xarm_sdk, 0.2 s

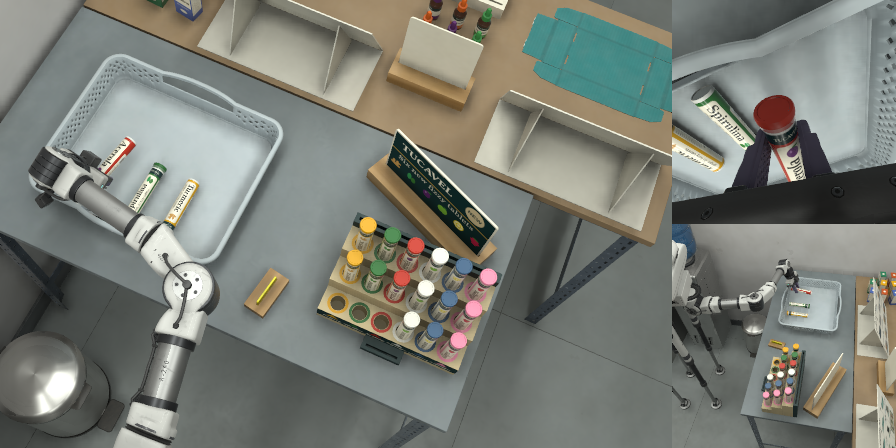R 861 268 949, 39 -10 -92, 38 92 6, 28. Base. Camera 244 -262 2494, 37 1 -93, 19 -98 7
arm.set_servo_cartesian([861.3, 268.3, 948.7, 176.2, 23.1, 156.3])
arm.set_gripper_position(216)
base.move(0.0, 0.0, 0.0)

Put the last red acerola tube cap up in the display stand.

arm.set_servo_cartesian([861.5, 251.1, 964.6, 171.0, 23.5, 145.7])
arm.set_gripper_position(0)
base.move(0.1, 0.0, 0.0)
